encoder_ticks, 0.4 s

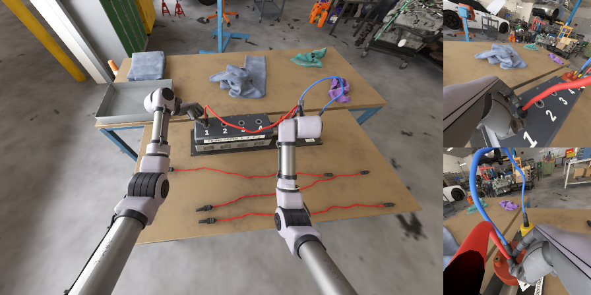R joints 36 1 84 -20 -77 91, 698 -334 166, 64 28 -72, 23 -96 -16, 2, tips 14 34 124, 21 57 125, 5 45 63, -12 43 56, -28 40 51. L joints 58 -2 52 42 -85 10, 700 80 161, -32 -65 -69, -94 29 16, 6, tips 15 -32 124, 22 -60 125, 5 -45 62, -12 -43 55, -28 -40 51. Torso joints 400. Base. Head 0 59. Camera 228 0 698, 52 0 -86, 0 -100 0
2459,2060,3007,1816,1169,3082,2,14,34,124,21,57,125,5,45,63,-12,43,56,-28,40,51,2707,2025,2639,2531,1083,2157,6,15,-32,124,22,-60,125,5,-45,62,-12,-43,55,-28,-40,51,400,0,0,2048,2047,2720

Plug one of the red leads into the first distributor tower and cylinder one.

2450,2058,3010,1815,1170,3083,0,22,68,108,18,25,105,5,45,63,-12,43,56,-27,40,51,2691,2025,2653,2531,1080,2159,0,20,-65,108,19,-28,107,5,-45,62,-12,-43,56,-28,-40,51,399,0,0,2048,2047,2720
